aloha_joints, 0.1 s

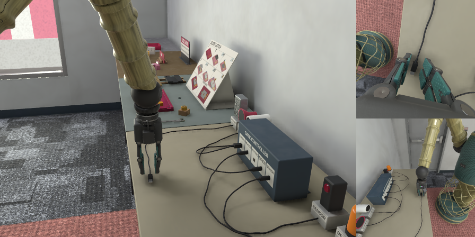R joints 136 -9 29 105 -24 -35 157, 658 89 45, -1 0 -100, 94 -34 0, 31. Torso joints 611. Base. Camera 331 -754 557, 42 83 -37, 89 -45 -1
[2.373, -0.164, 0.500, 1.831, -0.417, -0.605, 2.746, 0.28, 0.611, 0.000, 0.000, 0.000]

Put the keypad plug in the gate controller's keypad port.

[2.351, -0.180, 0.484, 1.829, -0.416, -0.575, 2.745, 0.28, 0.611, 0.000, 0.000, 0.000]
